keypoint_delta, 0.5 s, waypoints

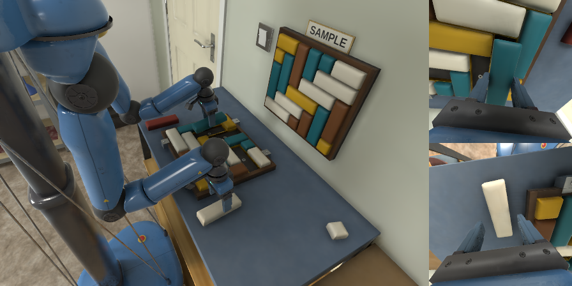R 46 671 481, 11 99 3, -53 3 85, 72. L 2 644 883, 11 98 15, -47 -8 88, 48. Base. Camera 741, 3 66 75, 100 -4 0

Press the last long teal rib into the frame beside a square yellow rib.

R510526501481504495479500494 L510521504487502488476503505 B500500500
